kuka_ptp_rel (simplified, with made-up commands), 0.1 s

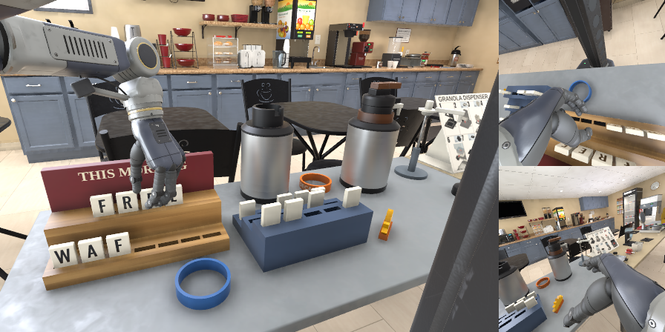R joints 29 -22 46 125 87 -87 -16, 298 -304 1049, 52 62 -58, 85 -45 28, 96, tips 15 -12 123, 21 106 124, 4 106 125, -13 107 122, -28 104 102. L joints 88 67 -103 100 83 -91 -96, 297 365 915, 2 34 -94, 40 86 31, 31, tips 15 -24 125, 24 -69 126, 7 -70 126, -10 -41 64, -22 -39 57. Torso joints 666. Base. Camera -141 107 1173, 91 14 -39, 16 -99 2

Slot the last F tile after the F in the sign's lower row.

R: PTP_REL {A1 0.01, A2 -0.03, A3 -0.04, A4 -0.05, A5 0.00, A6 0.04, A7 -0.07}
L: PTP_REL {A1 -0.52, A2 -1.33, A3 0.85, A4 0.47, A5 -0.56, A6 1.06, A7 7.21}
